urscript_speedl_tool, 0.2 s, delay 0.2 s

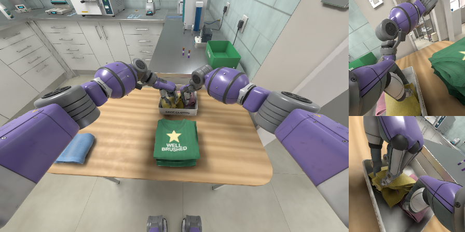R 66 480 478, 8 99 -15, -49 17 85, 0, tips 14 42 124, 17 51 125, 7 44 68, -10 41 60. L -13 430 431, 22 97 -14, -97 21 -10, 1, tips 16 -36 123, 16 -61 125, 7 -45 63, -10 -43 56. Base. Head 0 52. Camera 1311, 0 78 62, 100 0 0

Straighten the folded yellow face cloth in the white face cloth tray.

speedl(in_tool([0.025, -0.027, -0.003, 0.25, 0.36, 0.31]), a=5) # right
rq_move(255) # right
set_thumb([0.000, 0.000, 0.000]) # right
set_index([0.000, 0.000, 0.000]) # right
set_middle([0.000, 0.000, -0.009]) # right
set_ring([0.000, 0.005, -0.005]) # right
speedl(in_tool([0.000, 0.000, 0.000, 0.00, 0.00, 0.00]), a=5) # left
rq_move(255) # left
set_thumb([0.000, 0.000, 0.000]) # left
set_index([0.000, 0.000, 0.000]) # left
set_middle([0.000, 0.000, 0.000]) # left
set_ring([0.000, 0.000, 0.000]) # left
set_base([0.000, 0.000, 0.00])
set_head([0.00, 0.00])
